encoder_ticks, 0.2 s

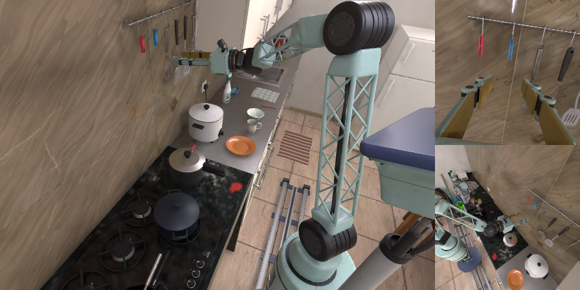R joints 43 14 112 -66 -47 -132, 807 -414 705, 99 0 -17, 0 -100 0, 70. Torso joints 287. Base. Camera 260 617 1160, 24 -73 -64, -93 -37 8
2537,2208,3327,1294,1513,549,70,287,0,0,2048

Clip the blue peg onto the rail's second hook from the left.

2539,2207,3325,1281,1513,559,71,287,0,0,2048
